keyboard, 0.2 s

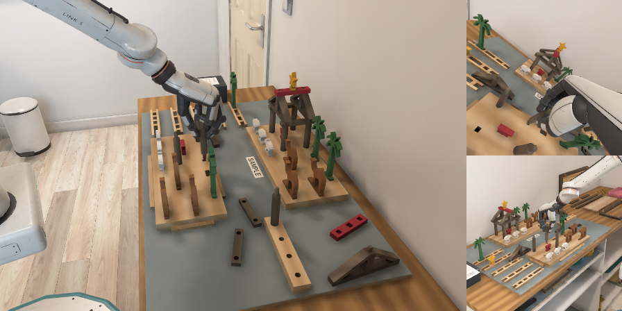R -93 498 895, 3 100 -1, 98 -3 21, 9, tips 22 51 177, 34 81 177, 9 83 178, -14 62 80, -31 59 72. Base. Camera 630, -1 54 84, 100 1 0

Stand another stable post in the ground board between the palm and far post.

> a1 f1 k1 x9
